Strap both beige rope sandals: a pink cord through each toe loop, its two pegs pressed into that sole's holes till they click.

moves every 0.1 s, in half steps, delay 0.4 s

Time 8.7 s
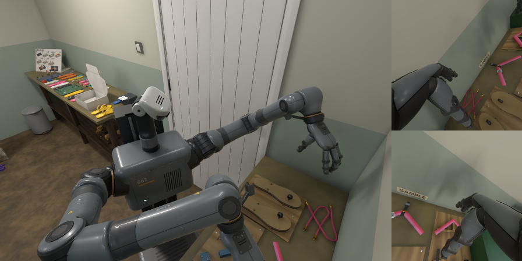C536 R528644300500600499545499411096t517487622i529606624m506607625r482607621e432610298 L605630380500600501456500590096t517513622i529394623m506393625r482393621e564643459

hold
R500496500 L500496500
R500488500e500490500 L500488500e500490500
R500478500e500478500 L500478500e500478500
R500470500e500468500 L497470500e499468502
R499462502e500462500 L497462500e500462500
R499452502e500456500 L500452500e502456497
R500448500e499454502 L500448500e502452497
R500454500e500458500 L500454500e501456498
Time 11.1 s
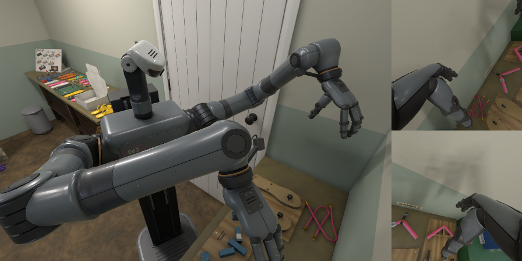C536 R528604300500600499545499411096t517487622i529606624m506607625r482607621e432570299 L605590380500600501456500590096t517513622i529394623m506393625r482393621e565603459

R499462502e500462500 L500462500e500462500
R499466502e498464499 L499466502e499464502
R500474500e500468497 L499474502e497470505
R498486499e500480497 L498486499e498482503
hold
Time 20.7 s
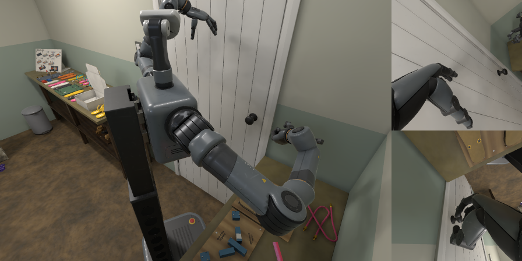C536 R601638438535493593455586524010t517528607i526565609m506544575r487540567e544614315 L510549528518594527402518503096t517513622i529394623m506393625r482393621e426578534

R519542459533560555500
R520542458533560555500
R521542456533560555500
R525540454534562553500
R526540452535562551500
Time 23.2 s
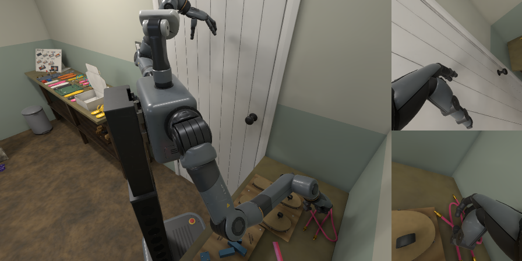C536 R627706378500600501600500509010t517528607i526565609m506544575r487540567e522649334 L510549529518594527402518503096t517513622i529394623m506393625r482393621e426578534

hold
R500502500501500498500
R501506498503498492500
R500510497505496489500
R500510497506494487500
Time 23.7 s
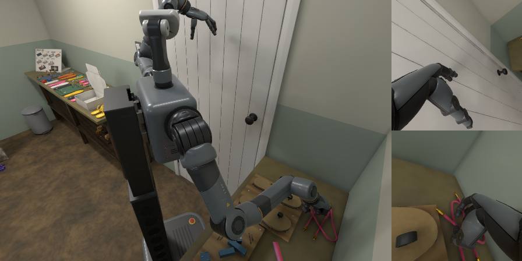C536 R627707378500600500600500509010t517528607i526565609m506544575r487540567e522649334 L510549529518594527402518503096t517513622i529394623m506393625r482393621e426578534

R500510497505496489500
R498510499504496491500
R500510500503498492500
R500510500
R500510500501500498500
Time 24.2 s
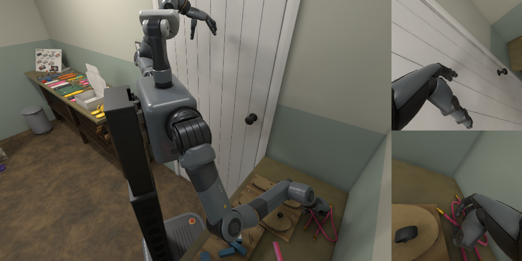C536 R627709377509599505599490513010t517528607i526565609m506544575r487540567e518651333 L510549529518594527402518503096t517513622i529394623m506393625r482393621e426578534

R500510500 L500500500
R498508499
R500504500
hold
hold
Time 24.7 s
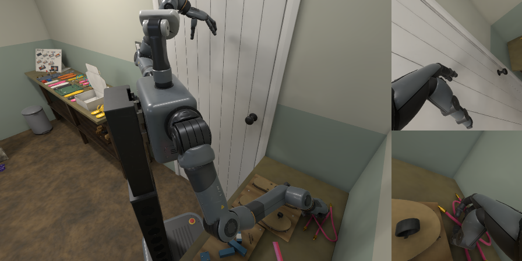C536 R627712377512599506598487513010t517528607i526565609m506544575r487540567e516651334 L510549529518594527402518503096t517513622i529394623m506393625r482393621e426578534

hold
Rt501505500i500495500
R500500500
R500502500i499495500
Rt500502500i500495500
Ri500495500
Rt500501500i500495500
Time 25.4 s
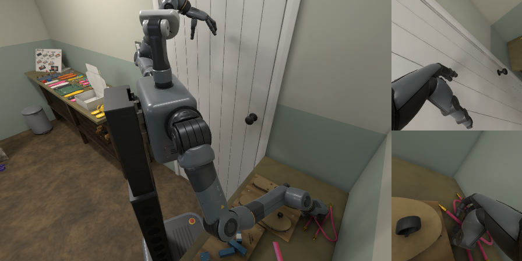C536 R627712377512599506598487513007t517530607i525563609m506544575r487540567e516652334 L510549529518594527402518503096t517513622i529394623m506393625r482393621e426578534

Rt500503500i500495500
Rt500504500i500495500
Rt500504500i500494499
Rt500505499i500494498
Rt500503499i500497498
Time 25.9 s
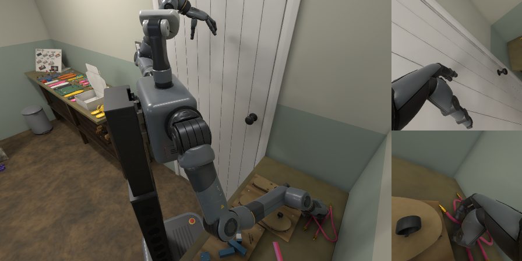C536 R627712377512599506598487513000t517533608i525555609m506544575r487540567e516652334 L510549529518594527402518503096t517513622i529394623m506393625r482393621e426578534

Rt501506497i500494496m500500498r500500498
Rt501508496i500492495m500500497r500500497
hold
R500494500m500500497r500500497
R500472500499498504500m500500497r500500497e512484479
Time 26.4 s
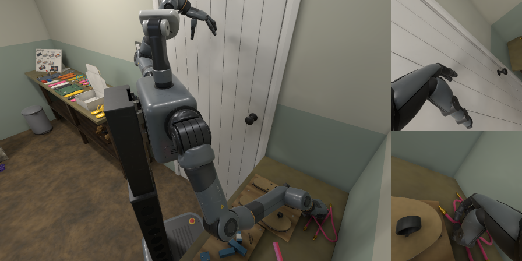C536 R627712377512599506598487513000t517535608i524553610m506544575r487540567e516652334 L510549529518594527402518503096t517513622i529394623m506393625r482393621e426578534

R503444500496496509500m500500497e524474466
R503426500491494516500m500500497r500500497e535468468
R502424501492492519500m500500497
R502450501495494514500m500500497r500500497
R502482501m500500497r500501497
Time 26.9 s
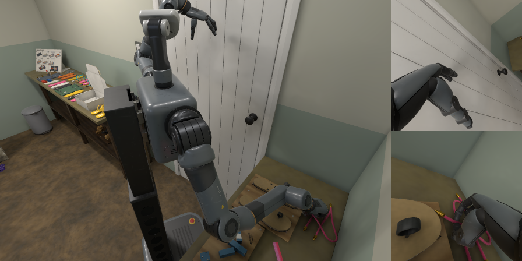C536 R627708377510599505598489514000t518535608i524553610m506544570r487540562e519649330 L510549529518594527402518503096t517513622i529394623m506393625r482393621e426578534

Rm500500497
R500500500
Rm500501498r500501499
R494500501502494501500
R484496506505470503500r500501499
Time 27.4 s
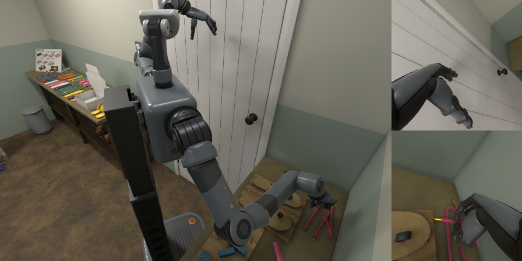C536 R627696377499600501598500519000t518535608i524553610m506544566r487541558e525644327 L510549529518594527402518503096t517513622i529394623m506393625r482393621e426578534

R473492508507448505500
R467492509510438507500
R468492511509436509500
R468492511508438510500
R466492513506438512500
